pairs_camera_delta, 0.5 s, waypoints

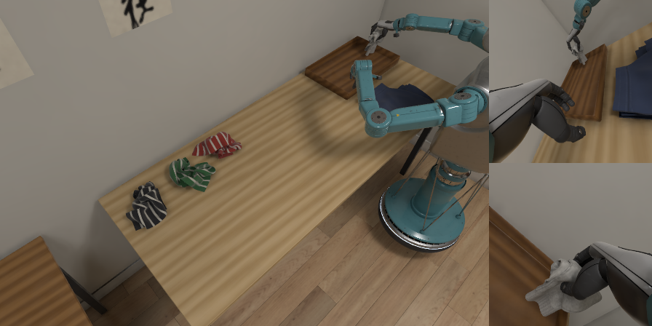R 759 -734 1961, -21 40 89, -63 -75 19, 16, tips 13 32 123, 21 62 125, 4 66 125. L 540 -402 1664, 4 49 87, -11 87 -48, 46, tips 15 -17 124, 21 -77 125, 4 -77 125. Base. Camera 1223, -2 -63 -78

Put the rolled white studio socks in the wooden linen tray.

R: position x=-4 y=+22 z=+35 rotation rx=+0.4 ry=-0.2 rz=+0.2 grip=-15 thumb thumb_x=+3 thumb_y=+9 thumb_z=-2 index index_x=+0 index_y=-6 index_z=-2 middle middle_x=+0 middle_y=-3 middle_z=-1 | L: position x=+0 y=+0 z=+0 grip=-1 thumb thumb_x=+0 thumb_y=+0 thumb_z=+0 index index_x=+0 index_y=+0 index_z=+0 middle middle_x=+0 middle_y=+0 middle_z=+0 | base forward=+0 left=+0 turn_left=+0.0
